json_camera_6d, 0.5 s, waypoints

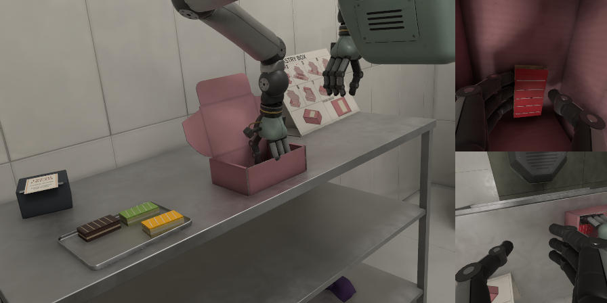R 331 -175 1209, -4 98 19, -79 8 -60, 53, tips 0 -36 145, 23 35 147, 0 35 146, -23 34 147. L 108 34 1187, -4 90 43, -64 -35 68, 50, tips 0 35 145, 23 -33 147, 0 -33 147, -23 -34 146. Base. Camera 1214, -10 -95 -29
{"right": {"position": [0.331, -0.175, 1.209], "rotation": [0.606, 0.174, -0.776, -0.794, 0.082, -0.602], "gripper": 0.053, "thumb": [0.000, -0.036, 0.145], "index": [0.023, 0.035, 0.147], "middle": [0.000, 0.035, 0.146], "ring": [-0.023, 0.034, 0.147]}, "left": {"position": [0.108, 0.034, 1.187], "rotation": [-0.766, 0.248, -0.593, -0.642, -0.350, 0.682], "gripper": 0.050, "thumb": [0.000, 0.035, 0.145], "index": [0.023, -0.033, 0.147], "middle": [0.000, -0.033, 0.147], "ring": [-0.023, -0.034, 0.146]}, "base": [0.000, 0.000, 0.000]}

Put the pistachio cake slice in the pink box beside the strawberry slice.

{"right": {"position": [0.331, -0.175, 1.209], "rotation": [0.606, 0.174, -0.776, -0.794, 0.083, -0.602], "gripper": 0.054, "thumb": [0.000, -0.037, 0.145], "index": [0.023, 0.035, 0.147], "middle": [0.000, 0.035, 0.146], "ring": [-0.023, 0.035, 0.147]}, "left": {"position": [0.096, 0.021, 1.200], "rotation": [-0.768, 0.249, -0.591, -0.574, -0.677, 0.461], "gripper": 0.032, "thumb": [0.000, 0.025, 0.145], "index": [0.023, -0.023, 0.147], "middle": [0.000, -0.023, 0.147], "ring": [-0.023, -0.024, 0.146]}, "base": [0.000, 0.000, 0.000]}
